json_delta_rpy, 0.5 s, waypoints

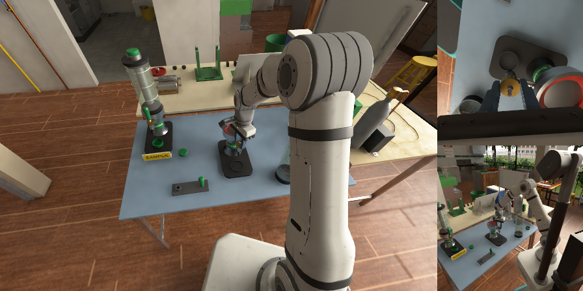R 526 218 947, -1 0 -100, 69 73 -1, 32. Base. Camera -2 170 1544, 63 17 -76, 26 -96 0

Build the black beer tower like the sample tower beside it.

{"arm": {"position": {"x": 0.1, "y": 0.1, "z": -0.2}, "rotation": {"roll": -0.5, "pitch": -0.7, "yaw": -64.2}, "grip": 0.00}, "base": {"forward": 0.2, "left": 0.0, "turn_left": 0.0}}
